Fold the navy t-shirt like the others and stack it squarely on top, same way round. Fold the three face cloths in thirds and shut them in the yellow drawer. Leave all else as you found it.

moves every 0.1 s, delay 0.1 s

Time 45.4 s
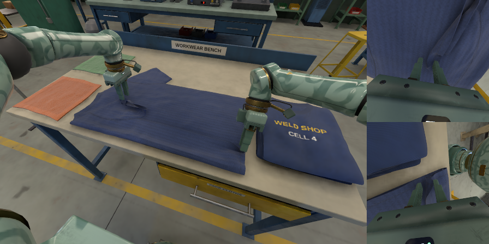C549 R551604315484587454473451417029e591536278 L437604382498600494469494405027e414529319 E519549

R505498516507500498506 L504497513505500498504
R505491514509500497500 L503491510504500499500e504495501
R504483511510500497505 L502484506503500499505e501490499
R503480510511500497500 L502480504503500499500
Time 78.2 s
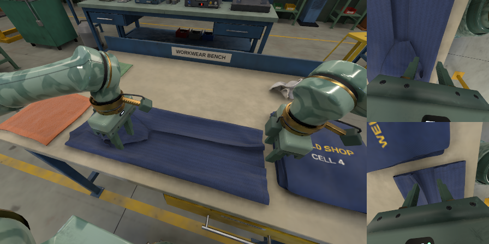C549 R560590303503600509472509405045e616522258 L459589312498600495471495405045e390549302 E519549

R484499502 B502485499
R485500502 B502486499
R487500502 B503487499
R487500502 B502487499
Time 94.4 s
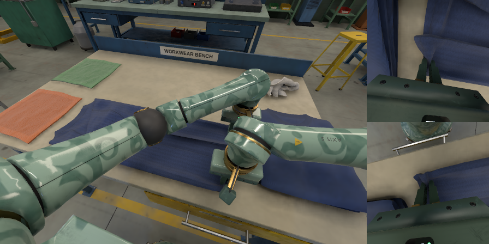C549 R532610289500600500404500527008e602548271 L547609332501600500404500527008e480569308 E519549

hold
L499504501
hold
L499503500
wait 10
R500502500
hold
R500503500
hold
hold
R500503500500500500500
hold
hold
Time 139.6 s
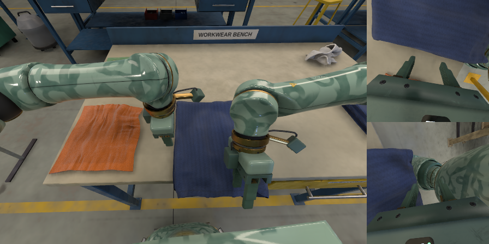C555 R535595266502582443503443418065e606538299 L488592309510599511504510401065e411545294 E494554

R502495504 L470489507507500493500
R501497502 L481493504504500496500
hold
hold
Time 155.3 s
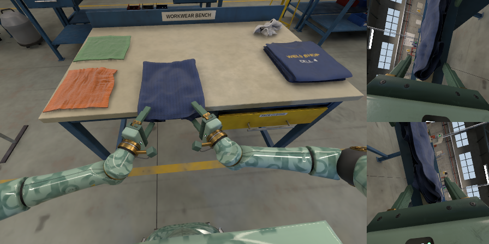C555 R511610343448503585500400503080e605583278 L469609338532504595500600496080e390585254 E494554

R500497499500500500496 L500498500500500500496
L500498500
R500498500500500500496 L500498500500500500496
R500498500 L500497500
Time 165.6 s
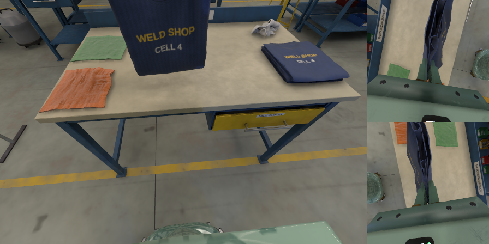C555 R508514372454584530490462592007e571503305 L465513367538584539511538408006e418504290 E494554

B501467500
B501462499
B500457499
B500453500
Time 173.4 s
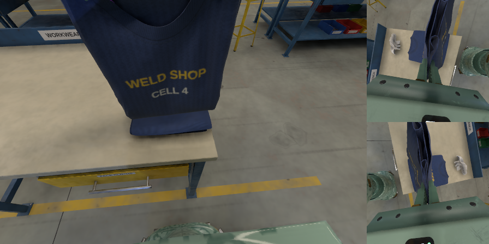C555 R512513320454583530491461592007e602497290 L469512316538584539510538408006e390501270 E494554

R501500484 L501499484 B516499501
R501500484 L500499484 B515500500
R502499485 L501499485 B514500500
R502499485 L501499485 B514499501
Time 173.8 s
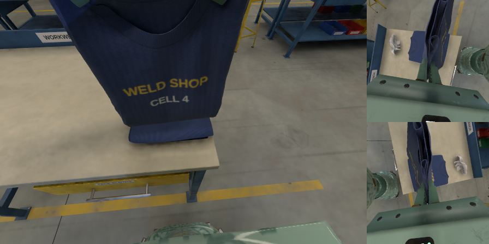C555 R512513313454583530490461592007e604496288 L470512308538584539509538408006e388500268 E494554

R502500486500501500500 L501499486 B513499501
R502500487 L501499487 B513499500
R501499487 L500499487 B512499500
R501499488499500499500 L500499488 B512499501
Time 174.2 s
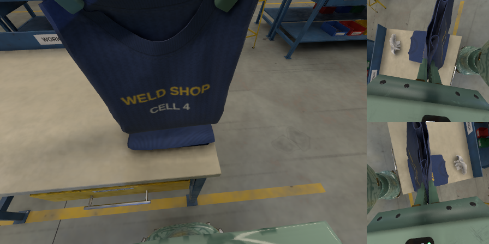C555 R513513307454583531491461592007e605495286 L470512303538584539509538408006e387498265 E494554

R501500489 L501500489 B511500501
R500500489 L501500489 B510500500
R501499489 L500499490 B509500500
R501499490 L501499490 B509499500
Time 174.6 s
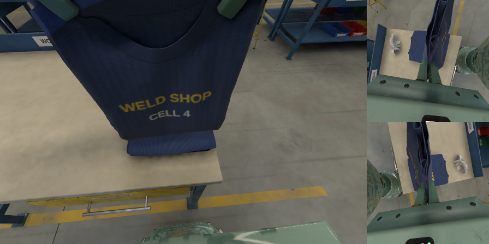C555 R513514302455584530491462592007e606493284 L471512298538584539509538408006e386498263 E494554

R501500491 L501499491 B508499500
R501500493 L500500493 B508499500
R501499493 L500499493 B507500500
R501499494 L500499494 B506500500
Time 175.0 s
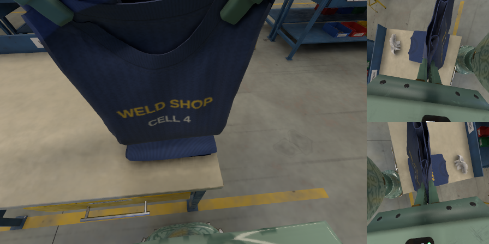C555 R513513299455584530491462592007e606492283 L471512295538584539509538408006e386497262 E494554

R501499494 L500499494 B504500501
R501499495 L500499495 B504500501
R500499496 L500499496
R500500498 L500500498 B502500500
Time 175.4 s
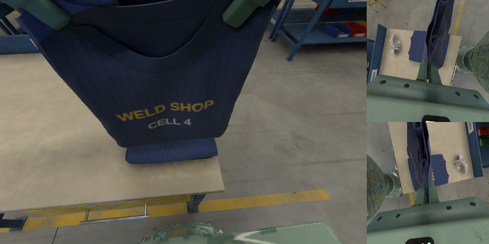C555 R513513297455584530491462592007e606492283 L471512293538584539509538408006e385496261 E494554

R501500498 L500500498
R501499498
hold
hold
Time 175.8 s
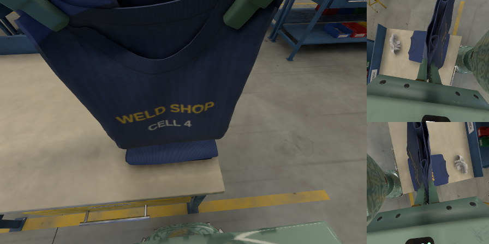C555 R513513296455584530491462592007e607492282 L471512292538584538509538408006e385496261 E494554

hold
hold
R501506497496500500500 L501504497496500500500
R502512494493499499500 L502509494493499499500
R503514493492499499500 L503511493492499499500
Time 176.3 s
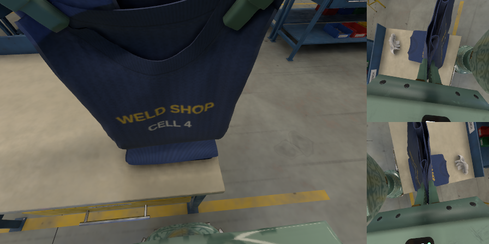C555 R513515296454584528491464593007e607492283 L471513292538585537509536407006e386497261 E494554

R502514493492499499500 L502511493492499499500
R501513496494499499500 L501511496494499499500
R500513500 L500513500
R500514502499500500500 L500514502499500500500
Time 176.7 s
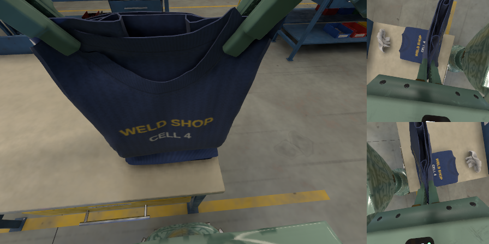C555 R514522294455588518489475596007e608496285 L472519290539588528511525404006e385499263 E494554

R500513503499500500500 L500513502499501500500
R500513507498500500500 L499513506
R499513512 L498513512499500500500
R498512515499500499500 L498513515498500500500
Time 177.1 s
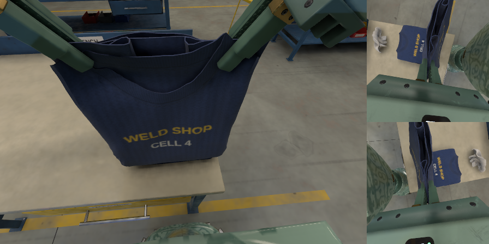C555 R514528297455588516489477597007e608500287 L472525293539588526510524403006e384503265 E494554

R498512515498500499500 L498513515498500500500
R499512514 L498513514
R499513514499500500500 L498513514499499500500
R498513515498500500500 L498513515498500500500
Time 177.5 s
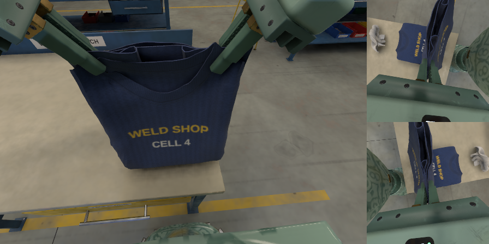C555 R513534303456589514489479597007e607505291 L471531299539589524511522403006e384508268 E494554

R498514517 L498514517498500500500
R498514517498500500500 L498515517498500499500
R498514517 L498516517
R498515517499500500500 L497515517499500500500
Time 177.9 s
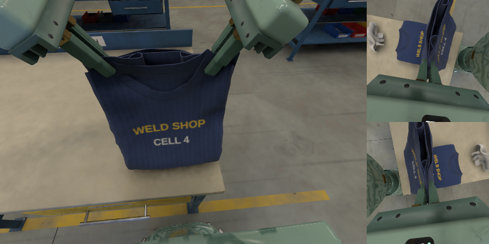C555 R512540311456589511489482598007e606510294 L470538307540589521511518402006e385513271 E494554

R498515517498500500500 L498515517498500500500
R498514517 L498515518498499500500
R498513518498501500500 L498515518498499500500
R498514517 L498515517
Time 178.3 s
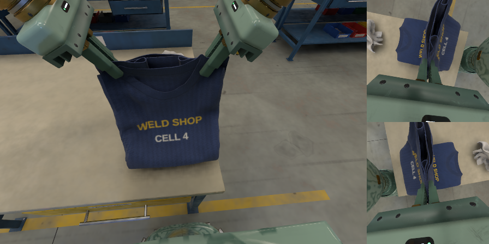C555 R511547319456589509489484598007e604515297 L469545315540590519511516402006e386518274 E494554

R498515517499500500500 L498515517499500500500
R499514516498500500500 L498514516498500500500
R499513514498500499500 L498514514498500500500
R498513513498500499500 L498515514498500500500
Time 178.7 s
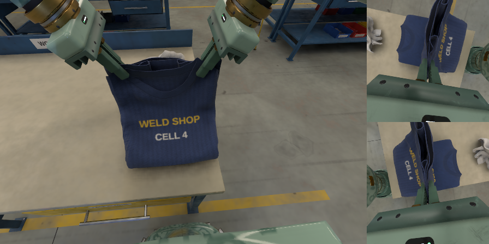C555 R511554326457590507489487599007e602519300 L469551323541590516511513401006e388522277 E494554

R498513514 L498514514
R499514514498500500500 L498514514498500500500
R499513514 L498514514
R498513514499500500500 L498514514498500500500
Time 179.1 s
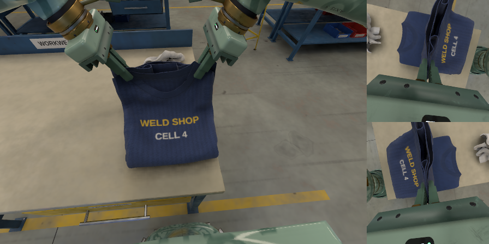C555 R510560332457590504489490599007e599523302 L468558329541590513511510401006e390527280 E494554

R498513514498500500500 L498514514
R499514514 L498514513499500500500
R498514514498501500500 L499514513498500500500
R498513514 L499514514
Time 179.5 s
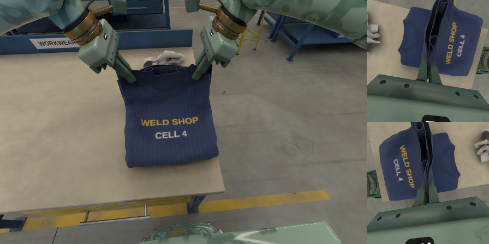C555 R509566339457590502488493599007e596527304 L467564336541591511511507401006e392530283 E494554

R499514514498500500500e492505504 L498514515498499500500
R499514514498500500500 L498514514498499500500
R498514515497500500500 L498515514497500500500
R498514515497500499500 L498516514497500499500
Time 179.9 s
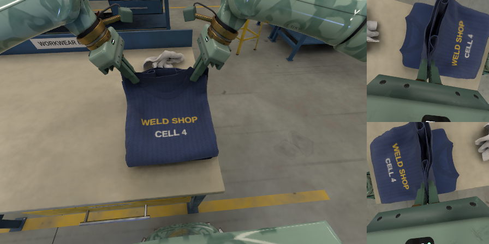C555 R509572345457590499489496599007e593529306 L466570342541591509511504401006e395533285 E494554

R498514515497500499500 L498515515497500499500
R498514515497500500500 L498515514497500500500
R499514515497500500500 L498514514497500500500
R499514515497500500500 L499515515497500500500
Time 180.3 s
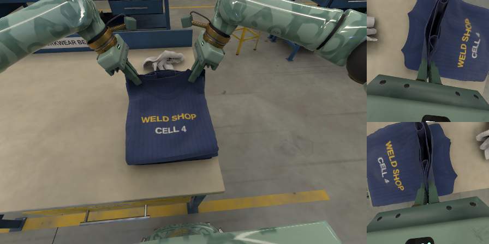C555 R508580352458591494488502599007e585534309 L465578349542591503511498401006e401538289 E494554

R498514514497501499500 L498515514497500500500
R498513513497501499500 L498514512497499500500
R499513510497500500500 L498513510497499500500
R499512509497500500500 L499512509496500500500
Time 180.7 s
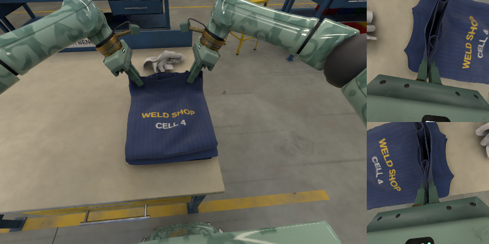C555 R507586358459590489489507599007e578538311 L465585355543590498511493401006e408541293 E494554

R499511509496500499500 L499511509496500500500
R499512509496500499500 L499512509497500500500
R499511509497500500500 L499512508497500500500
R500507506 L499507504
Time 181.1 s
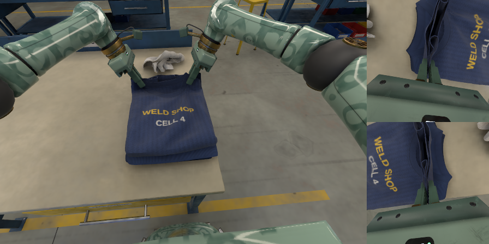C555 R507592362459590483488513598007e570541312 L464590359544590493511487401006e416543296 E494554

hold
L500499500
R500499499
hold
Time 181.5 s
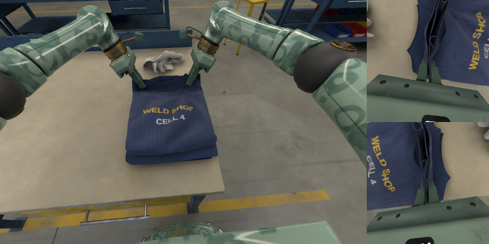C555 R506593363459590483488514598007e569541312 L464592360543590492511486402006e417543296 E494554

hold
hold
hold
L500499500
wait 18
R501492492503501500500 L500491492503500501500
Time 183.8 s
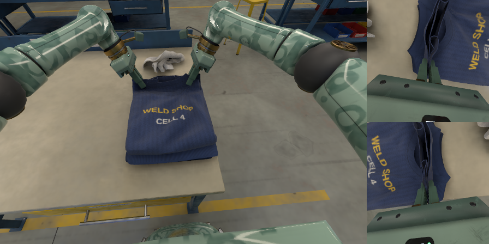C555 R506593363459590483489514598007e569541312 L464591360543590492511486402006e417543296 E494554

R502485483505501500500 L501484483505499501500
R503480479506500500500 L502480478506500500500e468490487
R503480479506500500500 L503480478505500500500
R503481479506500501500 L502481479505500500500
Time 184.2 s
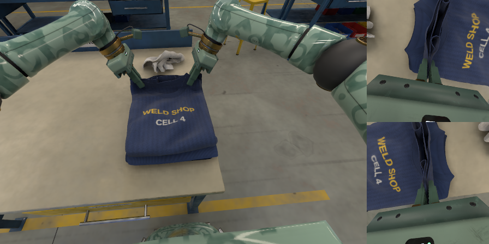C555 R507587357459591490489506599007e582537310 L465585354542591500512494401006e404539291 E494554

R503481479506500501500e524487493 L502480479505500500500
R503479478504500500500e520485493 L502478478505501500500
R503478477503500500500e516486494 L503477477503501500500
R503478478503500500500e514487494 L503477478502500500500
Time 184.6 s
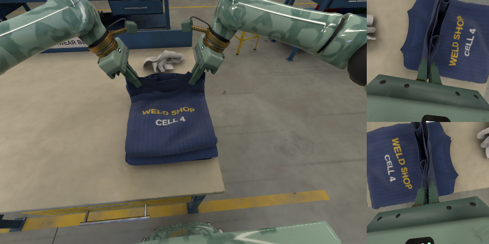C555 R508579349459591497490499599007e589533308 L466577346542591506512501401006e397537287 E494554

R503478478502499501500e514487493 L502477478502500500500
R502477477502499501500 L502477477503500500500
R503478477503500500500 L503478477503500501500
R503478478503500500500 L503477478503500501500
